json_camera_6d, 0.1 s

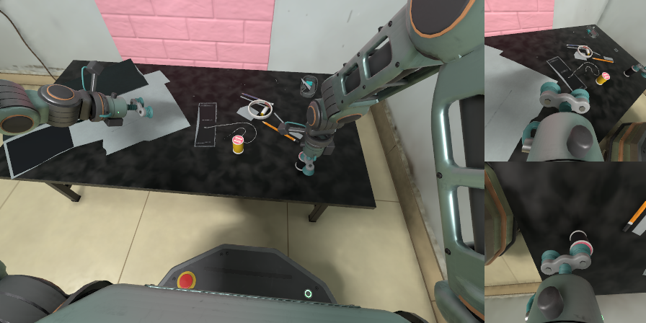R 188 7 663, 0 59 81, 1 -81 59, 40. L -264 -147 624, 61 -16 77, 68 60 -42, 40. Camera 611, 0 -55 -84
{"right": {"position": [0.188, 0.007, 0.663], "rotation": [-1.000, -0.011, 0.007, 0.013, -0.805, 0.593], "gripper": 0.040}, "left": {"position": [-0.264, -0.147, 0.624], "rotation": [0.396, -0.782, -0.481, 0.682, 0.601, -0.416], "gripper": 0.040}}

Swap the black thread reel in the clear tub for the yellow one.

{"right": {"position": [0.188, 0.007, 0.663], "rotation": [-1.000, -0.011, 0.007, 0.013, -0.801, 0.598], "gripper": 0.040}, "left": {"position": [-0.264, -0.147, 0.624], "rotation": [0.396, -0.782, -0.481, 0.682, 0.601, -0.416], "gripper": 0.040}}
